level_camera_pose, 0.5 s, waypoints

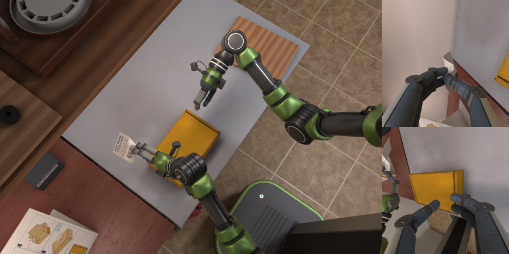R 36 1069 440, -29 86 -41, 50 50 71, 20, tips 0 -19 146, 12 18 146, -12 18 146. L -173 1078 275, -84 28 46, 20 96 -21, 0, tips 0 3 144, 12 -4 145, -12 -5 146. Base. Camera 1994, 0 95 31, 100 0 0
R509767360471586459550550571020t500500500i500500500m500500500 L457769319416528546520596479000t500500500i500500500m500500500 B500500500

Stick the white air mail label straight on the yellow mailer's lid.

Ri500501499 L498766329419525554520597485000t500493497i500506497m500507497
